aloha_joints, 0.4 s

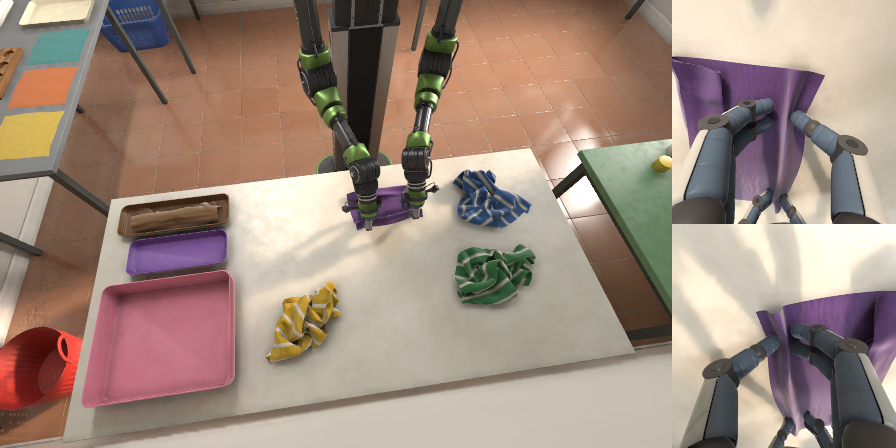R joints -19 7 73 -13 -44 -160, 532 -86 15, -4 -1 -100, -100 -8 4, 12, tips 0 -14 143, 12 16 145, -12 15 145. L joints -21 4 76 -23 -49 -142, 511 84 16, -4 0 -100, 99 11 -4, 18, tips 0 16 144, 12 -19 146, -12 -19 146. Torso joints 765. Base. Camera 1041 -245 1057, -44 5 -90, 13 99 -1
[-0.375, 0.072, 1.333, -0.396, -0.847, -2.479, 0.14, 0.000, 0.016, 0.144, 0.012, -0.019, 0.146, -0.012, -0.019, 0.146, -0.323, 0.116, 1.278, -0.221, -0.766, -2.785, 0.10, 0.000, -0.014, 0.143, 0.012, 0.016, 0.145, -0.012, 0.015, 0.145, 0.765, 0.000, 0.000, 0.000]

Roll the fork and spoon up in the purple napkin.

[-0.370, 0.072, 1.328, -0.380, -0.849, -2.490, 0.00, 0.000, 0.005, 0.140, 0.012, -0.008, 0.143, -0.012, -0.008, 0.143, -0.320, 0.120, 1.267, -0.211, -0.768, -2.792, 0.16, 0.000, -0.020, 0.146, 0.012, 0.018, 0.147, -0.012, 0.017, 0.147, 0.765, 0.000, 0.000, 0.000]
